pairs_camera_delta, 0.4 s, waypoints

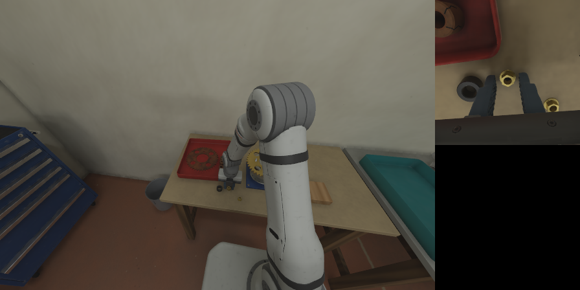R 62 222 770, 0 74 67, 99 10 -11, 28. Base. Head 10 42. Camera 703, 0 -74 -67

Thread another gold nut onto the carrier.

position x=+0 y=+5 z=+5 rotation rx=+0.1 ry=+0.0 rz=+0.0 | base forward=+0 left=+0 turn_left=+0.0 | head pan=-0.1 tilt=-0.1
